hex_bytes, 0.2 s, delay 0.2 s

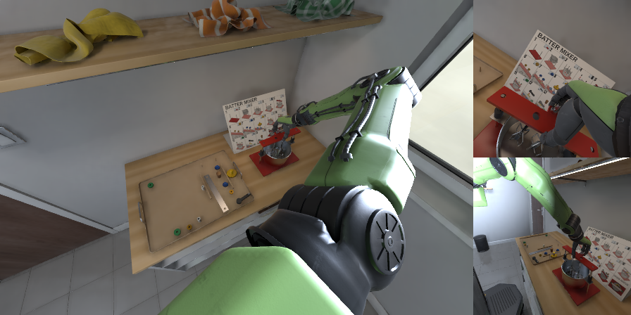R 227 589 601, -5 100 -2, -45 0 89, 54, tips 15 11 125, 23 80 126, 6 80 126, -10 43 55. Base. Head -41 53. Camera 787, 0 80 61, 100 0 0

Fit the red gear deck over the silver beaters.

7EF8049148047F880296F800800800800800800800800800800800800800800800800800
